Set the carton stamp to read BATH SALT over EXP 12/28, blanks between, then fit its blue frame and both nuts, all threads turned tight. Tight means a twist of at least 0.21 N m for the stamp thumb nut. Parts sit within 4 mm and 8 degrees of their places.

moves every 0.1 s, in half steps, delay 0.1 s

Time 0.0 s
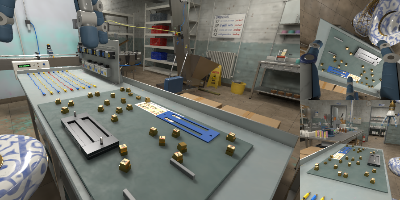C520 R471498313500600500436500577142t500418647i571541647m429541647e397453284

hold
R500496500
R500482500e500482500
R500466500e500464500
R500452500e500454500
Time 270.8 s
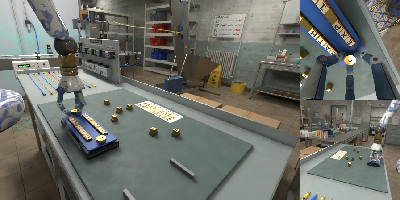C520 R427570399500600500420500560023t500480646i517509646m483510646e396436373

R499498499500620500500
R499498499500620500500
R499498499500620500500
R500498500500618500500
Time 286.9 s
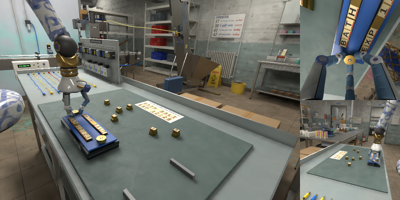C520 R427571399500600500408500461023t500480646i517510646m483510646e376447416

R500498500500526500500
hold
hold
hold
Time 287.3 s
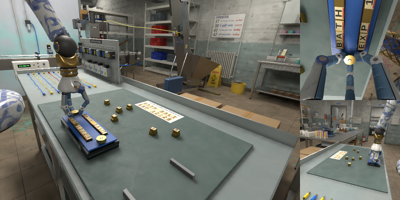C520 R427571399500600500404500472023t500480646i517510646m483510646e375448417

Rt500505498i494496497m505495497
Rt500501500i500500501m501500500
Rt500499500i501500500m499500500
Rt500498500i501501500m498501500
Rt500498500i501501499
Rt500498500i502501500m498501500
Ri501501500
Rt500499500i502501500
Rt500499500m498500500
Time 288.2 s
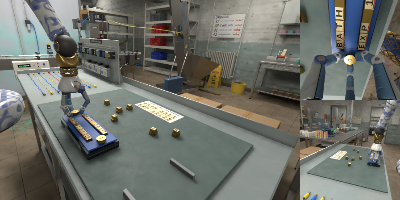C520 R427570399500600500404500472032t500476646i521513646m480512646e375447417

Rt500499500i502500500
R500500500500492500500t500499500
R500500500500478500500t500499500i501500500
R501498499500454500500
R501496499500422500500
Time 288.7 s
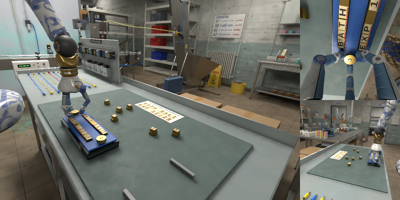C520 R427570399500600500410500456034t500475646i522513647m479512646e376446415

R500496500500400500500
R500496500500390500500
R500498500499388501500
R500500500500386500500e515484470
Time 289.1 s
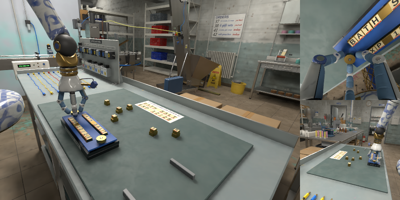C520 R427570399500600500465500406034t500475646i522513646m479512646e379442408

R500500500500386500500
R501500499500386500500
R500498500500388500500
R500500500500388500500
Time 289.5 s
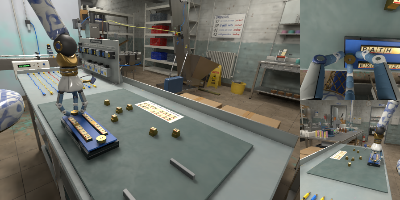C520 R427570399500600500544500410034t500475646i522513646m479512646e382439401

R500500500499386501500
R500502500499386501500
R500502500500388500500
R499504499501390501500
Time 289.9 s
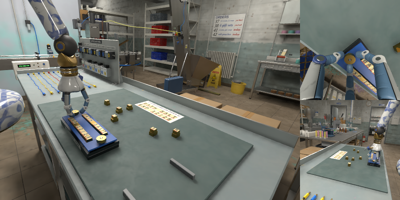C520 R427570399500600500596500471034t500475646i522513646m479512646e386437394

R500504500500408500500
R500502500500436500500
R500500500499464501500i496497500m504498500
Ri491495501m509495501
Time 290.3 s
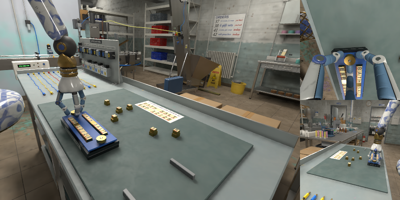C520 R427571400500600500598500520034t500473647i521512646m479512646e388436391

Ri495497500m500501500
Rt500511496i493496495m509495495
Rt500517493i484491489m518490489
Rt500520491i477487484m523486485
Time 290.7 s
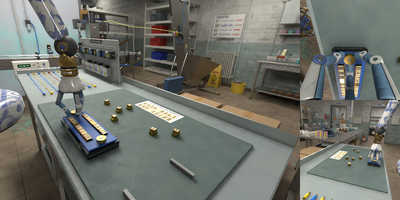C520 R427571399500600500598500522025t500479645i517510646m482510645e388436390

Rt500516492m522487486
Rt500513494i481489488m518489489
Rt500515492i479488486m520487487
Rt500513494i481489489m518488489
Rt500514493i480489487m519488488
Rt500515492i479488486m520487486
hold
R499498499500506500500
R499498499501518499500
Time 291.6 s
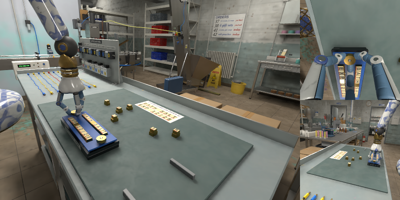C520 R427571399500600500598500521022t500480644i516509645m484510644e389437391

R499498499501538499500
R499496499500564500500
R500498500500584500500i477490486m518484488
R499498501500592500500
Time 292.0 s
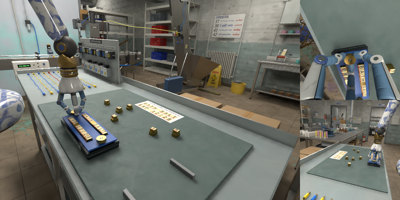C520 R427571399500600500599500488022t500481644i518507645m486513644e387437393

R499496501500594500500i475492486m516483488
R501496501500592500500
R501498501500578500500i474495486m514480488
R501498501500556497500
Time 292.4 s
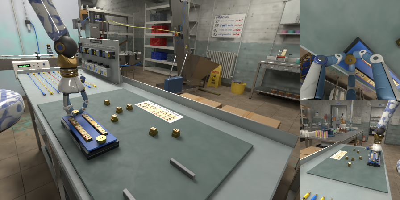C520 R427571399499600500572501430023t500480644i519505645m487514644e385439398

R500498500499532499500i474498487m514478487
R499496499i475500488m515477486
R499496499500504500500i474502487m514476486
hold
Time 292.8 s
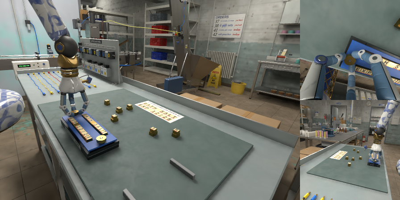C520 R427571399500600499557500418022t500481644i518503644m486514644e384439400

Rt501515493i473503487m515476486
R499498499500502500500
R499498499500508500500t501515493i473504487
R499498499500516500500
